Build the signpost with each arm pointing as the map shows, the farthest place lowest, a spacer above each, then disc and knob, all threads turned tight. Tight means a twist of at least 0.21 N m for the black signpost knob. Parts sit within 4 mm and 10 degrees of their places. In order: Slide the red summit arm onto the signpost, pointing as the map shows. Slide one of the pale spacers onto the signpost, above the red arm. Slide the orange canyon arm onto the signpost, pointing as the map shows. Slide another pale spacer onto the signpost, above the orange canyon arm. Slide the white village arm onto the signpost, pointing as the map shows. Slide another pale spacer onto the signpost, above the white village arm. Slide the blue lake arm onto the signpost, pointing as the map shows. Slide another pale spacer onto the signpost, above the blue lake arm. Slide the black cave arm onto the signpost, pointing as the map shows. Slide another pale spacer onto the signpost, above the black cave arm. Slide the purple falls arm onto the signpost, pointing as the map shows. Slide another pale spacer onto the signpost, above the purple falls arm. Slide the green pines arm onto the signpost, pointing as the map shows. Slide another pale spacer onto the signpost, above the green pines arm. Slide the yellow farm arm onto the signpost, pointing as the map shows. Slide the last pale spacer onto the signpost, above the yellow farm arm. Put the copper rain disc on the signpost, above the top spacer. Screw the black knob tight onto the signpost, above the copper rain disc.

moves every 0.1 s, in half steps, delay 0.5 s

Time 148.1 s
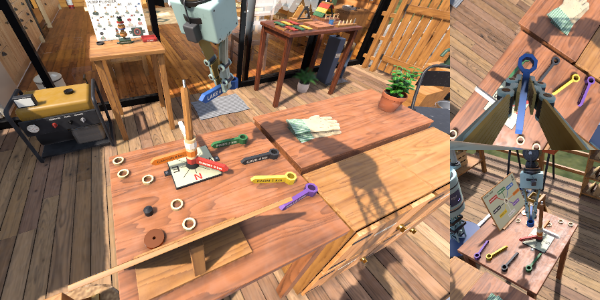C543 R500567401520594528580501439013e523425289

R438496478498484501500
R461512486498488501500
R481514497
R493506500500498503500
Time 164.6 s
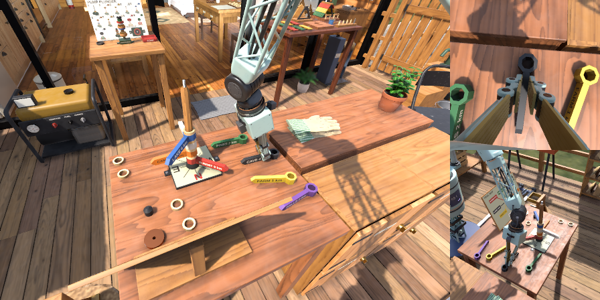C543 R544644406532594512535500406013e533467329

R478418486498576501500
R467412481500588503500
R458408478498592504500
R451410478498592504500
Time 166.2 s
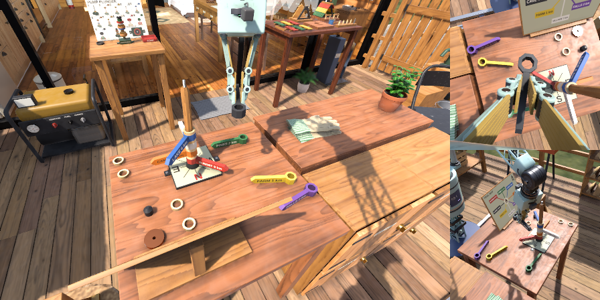C543 R509571395497595470401502516013e537444313

R464492511501552502500
R479510508503534500500
R489512505503516500500
hold
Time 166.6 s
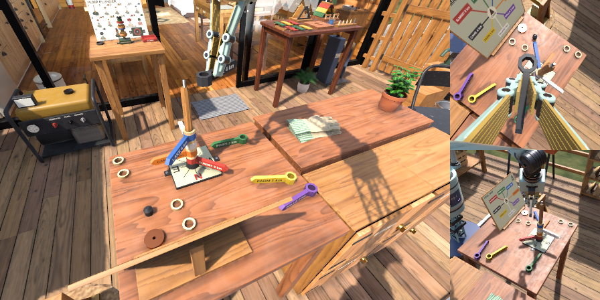C543 R493551397476594475431502572013e539436307

hold
hold
R500520500
R500538500
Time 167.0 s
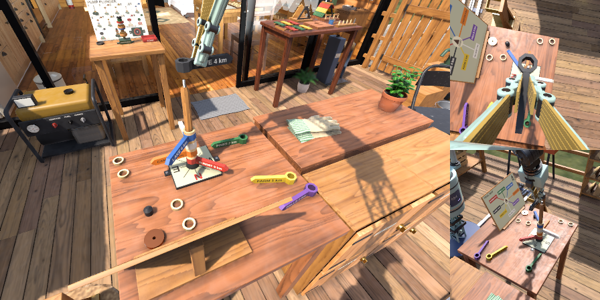C543 R486550399469594485459501591013e539432303

R498552501500502500500
R500550500
R500542500
R500534500
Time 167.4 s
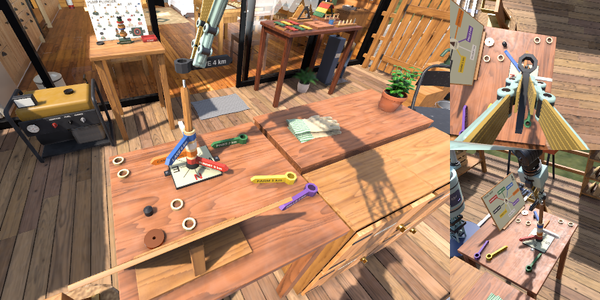C543 R486550399469594486459500591013e539432302

R500528500
R500532500
R500546500502500499500
R500560500
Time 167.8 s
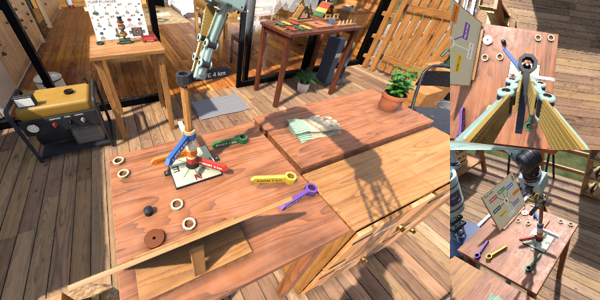C543 R485561399468594485460501592013e538436306

R500576500
R500588500
R500588500
R502578499
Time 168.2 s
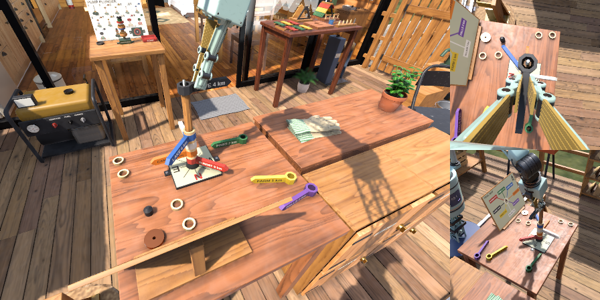C543 R485568399469594486460500591013e537438308

R501558502
R500540500
R500526500
R500520500502500499521
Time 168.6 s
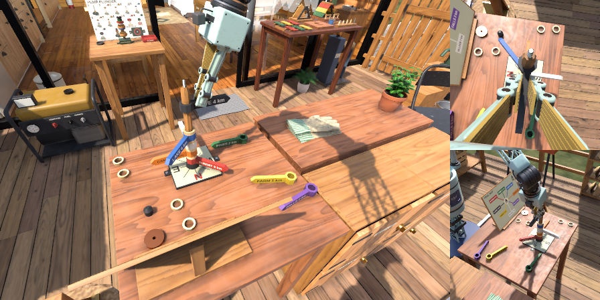C543 R485586399469594486460500591013e536445314

R502510499500500500500
hold
hold
hold
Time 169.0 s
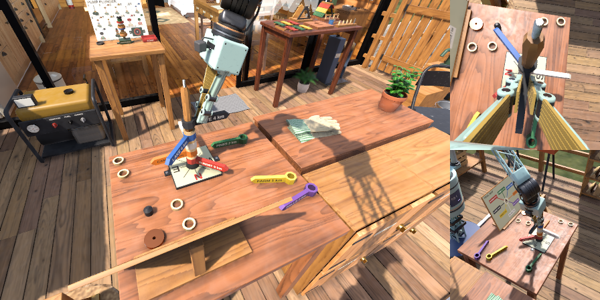C543 R485597399469594485460501591013e535449317

hold
hold
hold
R505482504
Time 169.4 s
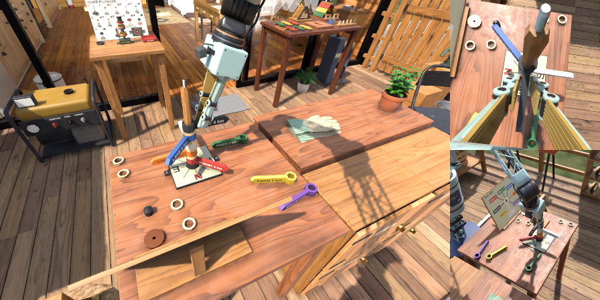C543 R486599399469594486460500592034e535450318

R512464506
R519452506500496500500
R519450503500490500503
R526458489500474500503
R531472468499456498506
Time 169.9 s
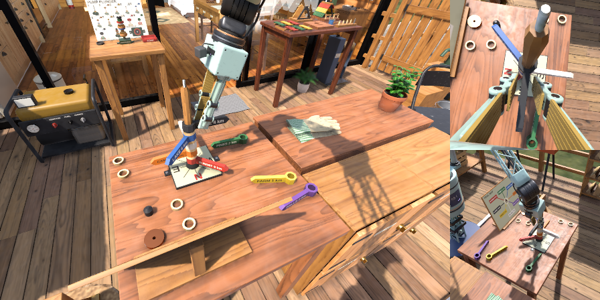C543 R486599399469594486460500592034e535450317

R535492441499438498500
R535510417499424498507
R529524402497418500500
R517534398494414499504
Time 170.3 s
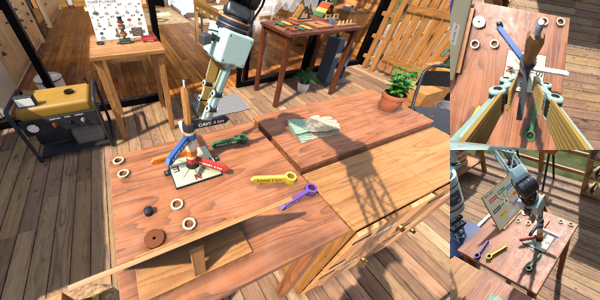C543 R490589399469594485454499589037e538446315

R505542399493412497500
R496544403492410496503
R486544410491410494500
R476544417491412494503
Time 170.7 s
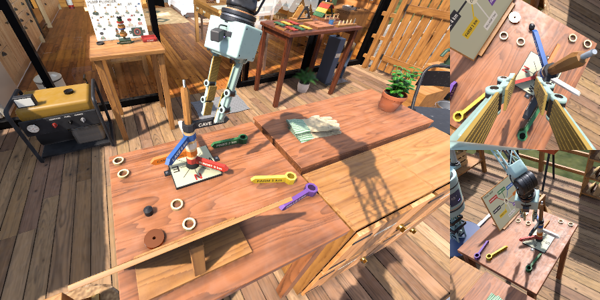C543 R497588385479594474418498558044e537442311

R468544423491412494500
R461544430490412492500
R454544437491412491500
R448542446493414490503
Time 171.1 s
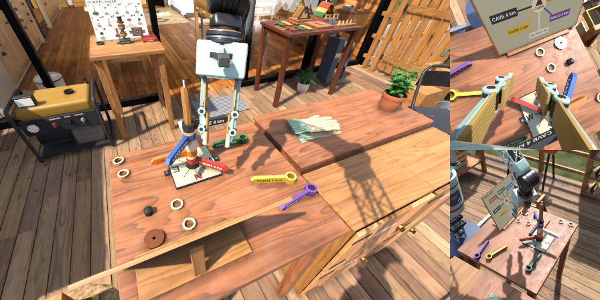C543 R498597364500593464400499496051e524442308

R443542454496414491500
R439544465498414490500
R437546473499414491500
R432548484500414493500
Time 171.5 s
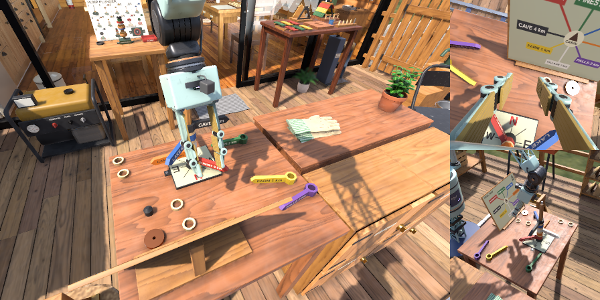C543 R490606349527591468424500435054e504446301

R436550496503414493500
R440556508504416495500
R453556521503428498500
R468552527501442502500
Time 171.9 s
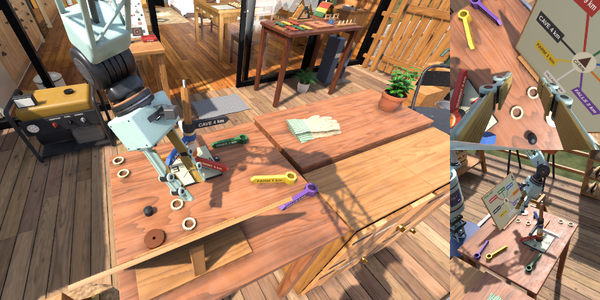C543 R478615340548587490479500402057e482450290

R483542524501460504500
R494528519500476507500
R500514510
hold
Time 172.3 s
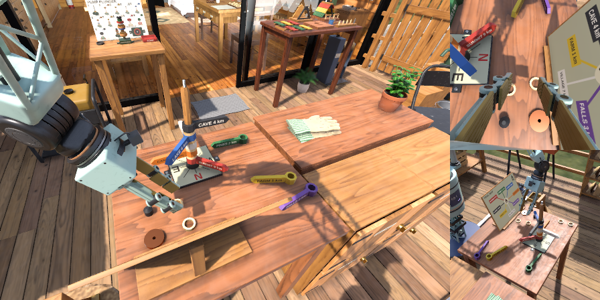C543 R466625340551584518534499406057e469454282

R500500500501500502500
hold
hold
R506510505
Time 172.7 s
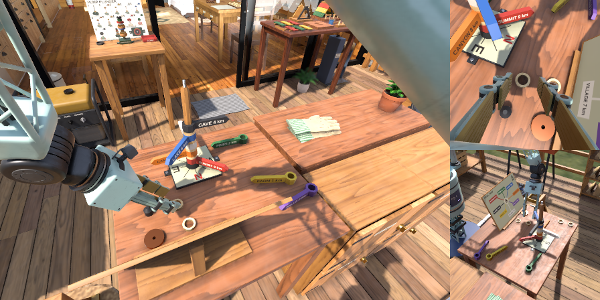C543 R461635345542584533563499422057e465458281

R512522511
R516532516
R516534513
R514528510
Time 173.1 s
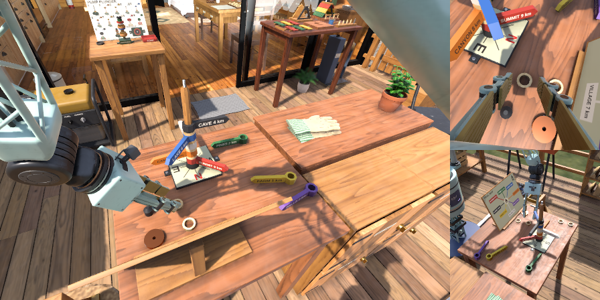C543 R461635345541585534563500423057e465457282

R509518506500498500460
R505510504500498500460
R502506503500500500460
R501502502500500500460
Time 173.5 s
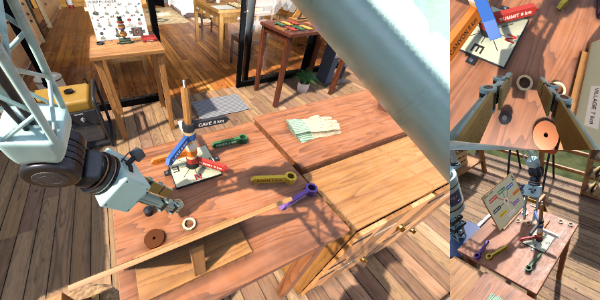C543 R464640347541585533563500422057e465462286

R500500500500500500460
R500500500500500500490
R500500500500500500490
R500500500500500500490
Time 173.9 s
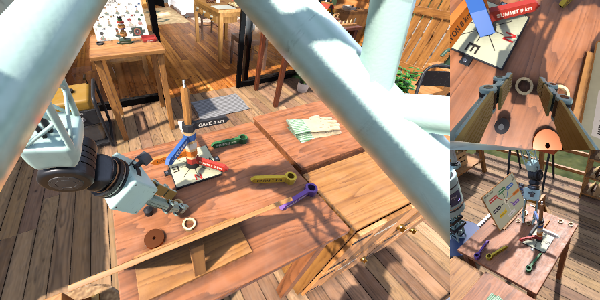C543 R466644349541585534564500423050e465464288

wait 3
R500480500
R500460500
R498442497498498501500
R494434495498494501500
R482416485498490501500
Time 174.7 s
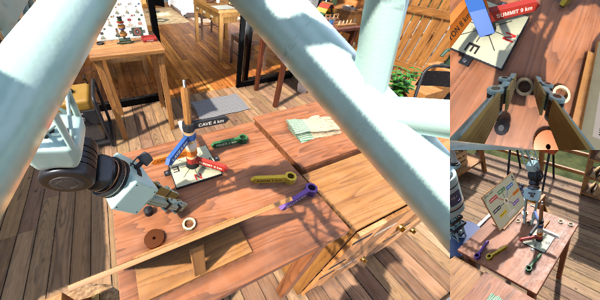C543 R466644349541585534564500423039e465464288

R468400476498488501500
R462388480497490500500
R462382495496494501500
R475380517
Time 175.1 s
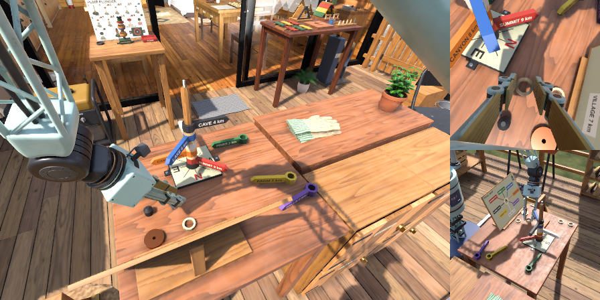C543 R465635348540585534565500424039e468458285

R489378537499502498500
R502382552
R514386561502504496500
R519390569505506497500
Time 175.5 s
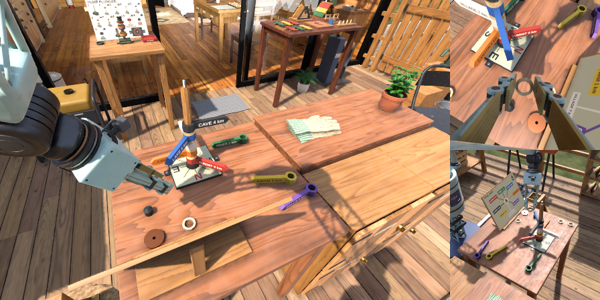C543 R457609345535586537572501430039e477437271

R524396576507506495500
R530400581505506494500
R534406586505506494500
R537412591507506495500
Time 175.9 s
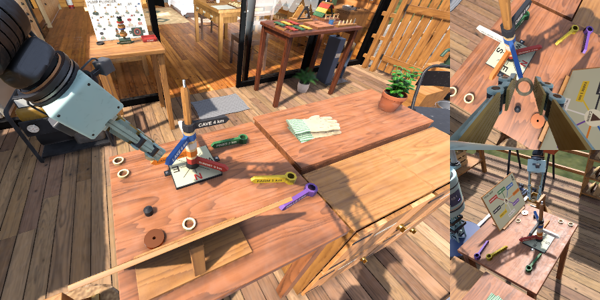C543 R457586353535587535571500430039e485429267

R540422592505506497500
R540444585505506497500
R534470574503506498500
R524496552
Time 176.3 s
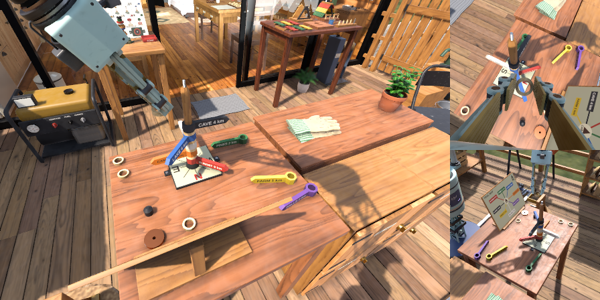C543 R463563369538586535568500427039e495423268

R516514533503502500500
R506514515503500500500
hold
R500502500
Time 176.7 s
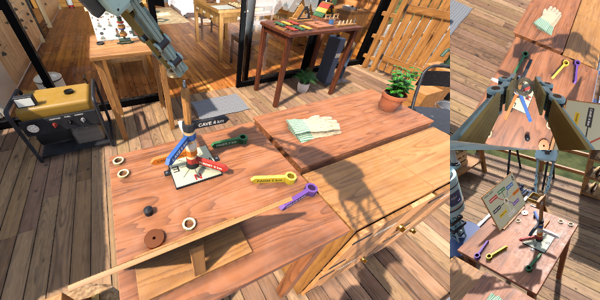C543 R471548387540585533564499423039e501424274

hold
hold
hold
R500518500
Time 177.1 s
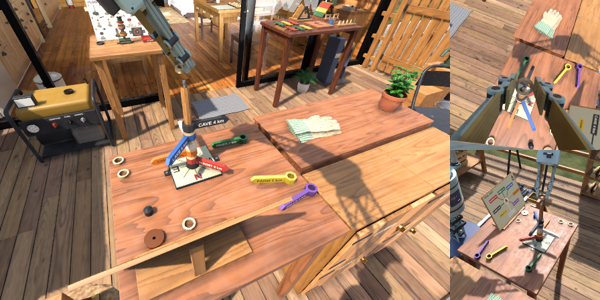C543 R474550393541585534563500423039e502427279

R500538500
R500552503
R500550500
R500544500
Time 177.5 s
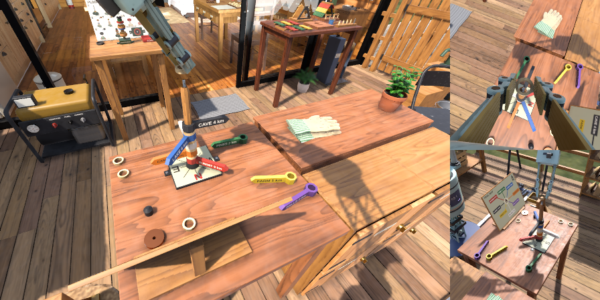C543 R474550393541585534563500423039e502427279

R500536500
R500532500
R500536500
R500554500
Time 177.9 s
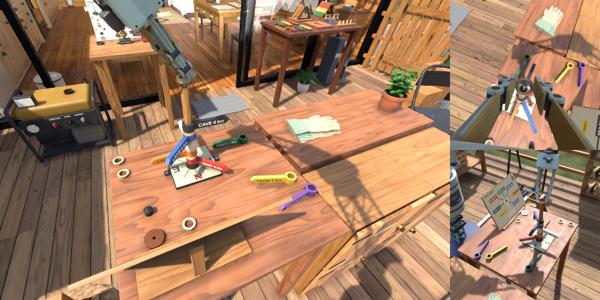C543 R474558394541585534563500423039e501429281

R500572500
R500584500
R499582498
R499564498
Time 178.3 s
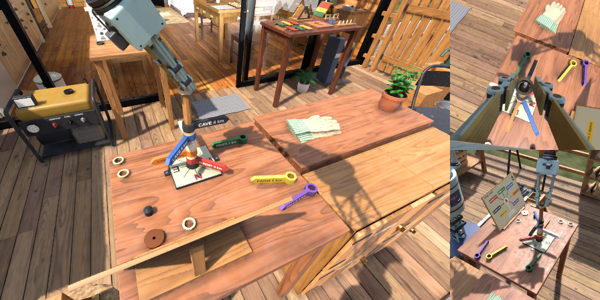C543 R474567394541585534563500423039e498433284

R502546499
R500528500
R500520500498500501517
R500512500
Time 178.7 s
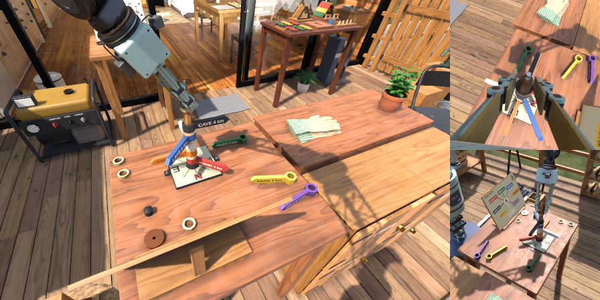C543 R474582394541585534563500422039e495438288

hold
hold
hold
hold
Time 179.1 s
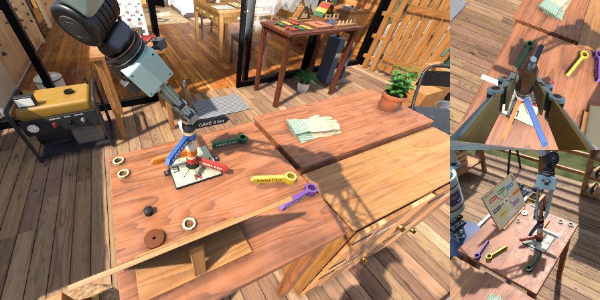C543 R474592393541585534563500423039e493443292

hold
hold
R489484491
R480468482
